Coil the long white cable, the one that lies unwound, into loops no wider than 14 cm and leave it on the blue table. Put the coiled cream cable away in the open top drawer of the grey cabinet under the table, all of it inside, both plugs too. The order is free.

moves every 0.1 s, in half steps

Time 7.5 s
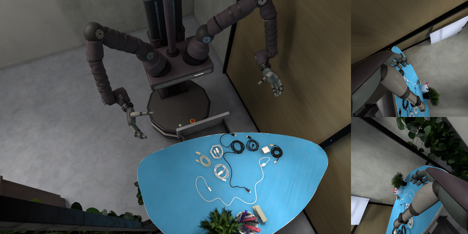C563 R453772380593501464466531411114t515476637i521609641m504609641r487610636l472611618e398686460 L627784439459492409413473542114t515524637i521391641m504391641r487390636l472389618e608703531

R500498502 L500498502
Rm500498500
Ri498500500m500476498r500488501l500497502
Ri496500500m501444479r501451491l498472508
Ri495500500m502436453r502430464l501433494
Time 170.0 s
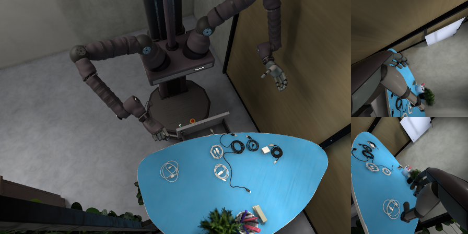C563 R469790366520591463577462448023t515514621i515569622m507535580r491532570l478532563e373709448 L627769439459492409413473542114t515524637i521391641m504391641r487390636l472389618e607687531

hold
hold
hold
hold
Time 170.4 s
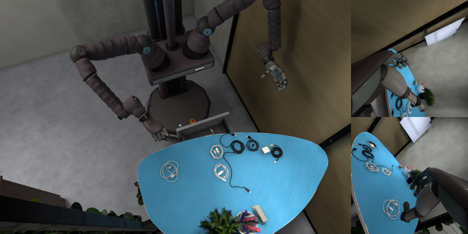C563 R469790366520591463577462448023t515514621i515569622m507535580r491532570l478532563e373709448 L627769439459492409413473542114t515524637i521391641m504391641r487390636l472389618e607687531

hold
hold
hold
hold
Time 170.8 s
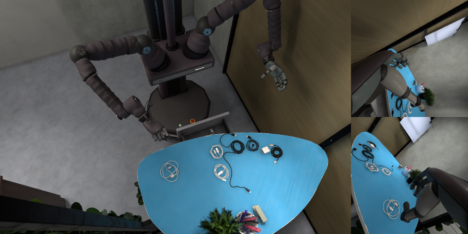C563 R469790366520591463577462448023t515514621i515569622m507535580r491532570l478532563e373709448 L627769439459492409413473542114t515524637i521391641m504391641r487390636l472389618e607687531

hold
hold
hold
hold
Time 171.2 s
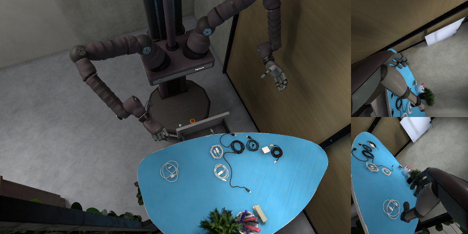C563 R469790366520591463577462448023t515514621i515569622m507535580r491532570l478532563e373709448 L627769439459492409413473542114t515524637i521391641m504391641r487390636l472389618e607687531

done
